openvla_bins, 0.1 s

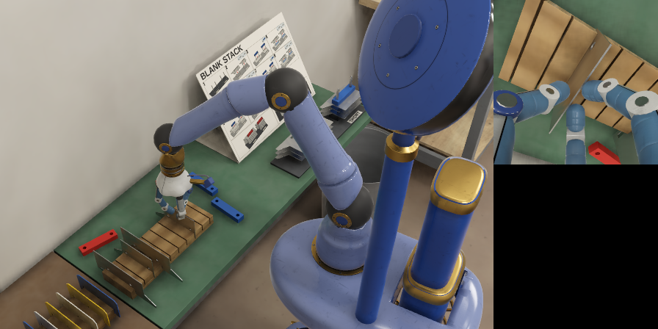R -183 121 1727, 0 72 69, -61 55 -57, 14, tips 0 -15 147, 13 7 147, -13 8 146. Base. Camera 1379, -1 -72 -70

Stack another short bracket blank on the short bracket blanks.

128 130 130 128 128 128 10 128 129 128 127 127 128 128 128 128 128 128 128
